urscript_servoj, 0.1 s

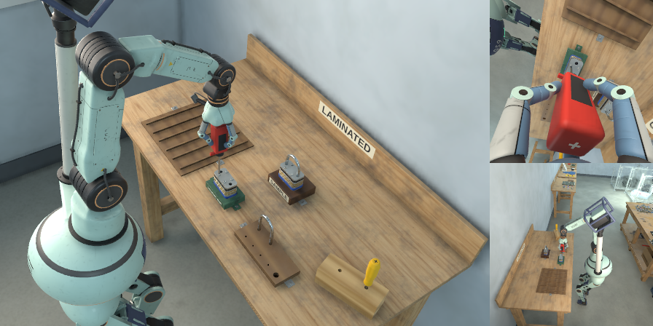R joints -19 -3 118 -4 56 17, 340 108 230, 2 -1 -100, 100 7 2, 39, tips 0 -24 146, 26 14 146, -24 15 145. Torso joints 268. Base. Camera -16 -995 1317, 26 65 -71, 94 -33 5
servoj([-0.3251, -0.0590, 2.0648, -0.0752, 0.9806, 0.2928])
rq_move(184)
set_thumb([0.000, -0.024, 0.146])
set_index([0.026, 0.014, 0.146])
set_middle([-0.024, 0.015, 0.145])
set_torso([0.268])
set_base([0.000, 0.000, 0.0000])

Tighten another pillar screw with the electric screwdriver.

servoj([-0.3247, -0.0562, 2.0684, -0.0754, 0.9739, 0.2929])
rq_move(211)
set_thumb([0.000, -0.001, 0.135])
set_index([-0.017, -0.001, 0.116])
set_middle([0.014, -0.003, 0.120])
